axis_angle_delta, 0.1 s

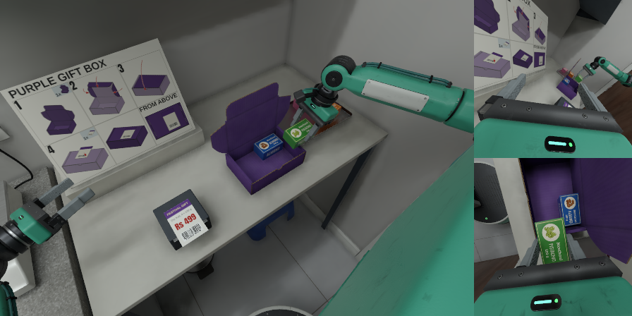R 460 -475 1030, 19 23 -95, 98 -15 16, 54. L 657 113 1124, 25 -97 -7, -89 -26 38, 110. Base. Camera 170 35 1616, 47 -39 -79, -68 -73 -4

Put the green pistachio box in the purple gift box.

right position: 2.0 5.5 -0.4; rotation: 0.46 0.89 0.00 3.6; gripper: 4.6
left position: 0.0 0.0 0.0; rotation: -0.66 -0.72 0.22 0.1
base: 0.0 0.0 0.0
